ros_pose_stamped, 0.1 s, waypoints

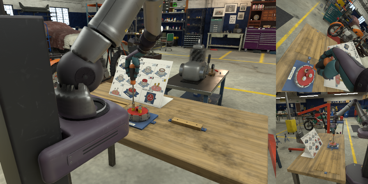R 491 190 240, -1 -1 -100, 12 99 -1, 22, tips 15 27 124, 23 63 125, 7 64 126, -10 42 57, -22 42 51. Base. Camera -222 -419 489, 73 59 -34, 63 -78 0
pose: {position: {x: 0.4906, y: 0.1904, z: 0.2399}, orientation: {x: -0.060, y: -0.998, z: 0.004, w: 0.006}}
gripper: {position: 0.0221}
thumb: {thumb_x: 0.0148, thumb_y: 0.0267, thumb_z: 0.1241}
index: {index_x: 0.0233, index_y: 0.0633, index_z: 0.1251}
middle: {middle_x: 0.0069, middle_y: 0.0642, middle_z: 0.1255}
ring: {ring_x: -0.0098, ring_y: 0.0417, ring_z: 0.0566}
little: {little_x: -0.0218, little_y: 0.0416, little_z: 0.0511}
base: {forward: 0.0000, left: 0.0000, turn_left: 0.000}

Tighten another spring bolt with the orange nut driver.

pose: {position: {x: 0.4915, y: 0.1874, z: 0.2389}, orientation: {x: -0.343, y: -0.939, z: 0.001, w: 0.002}}
gripper: {position: 0.0072}
thumb: {thumb_x: 0.0163, thumb_y: 0.0428, thumb_z: 0.1198}
index: {index_x: 0.0221, index_y: 0.0564, index_z: 0.1228}
middle: {middle_x: 0.0063, middle_y: 0.0551, middle_z: 0.1223}
ring: {ring_x: -0.0099, ring_y: 0.0413, ring_z: 0.0568}
little: {little_x: -0.0214, little_y: 0.0416, little_z: 0.0513}
base: {forward: 0.0000, left: 0.0004, turn_left: 0.000}
